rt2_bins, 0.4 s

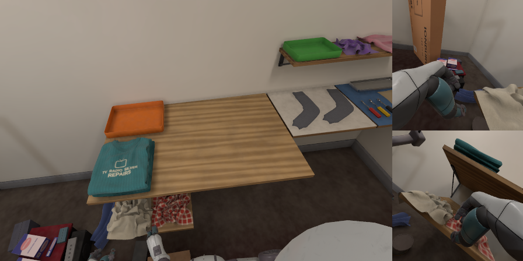R 692 162 532, 57 -11 -81, 80 -13 58, 36, tips 21 30 153, 30 86 155, 6 86 155. L 796 422 469, 64 -30 -71, -43 -90 0, 51, tips 22 -21 153, 30 -91 154, 6 -93 154. Base. Camera 249 92 1660, 63 -32 -71, -51 -86 -6

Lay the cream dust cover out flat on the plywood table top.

0 128 128 128 128 128 128 178 128 128 128 128 128 128 128 128 128 131 127 116 121 111 128 169 129 124 128 128 128 128 127 128 128 128 128 128
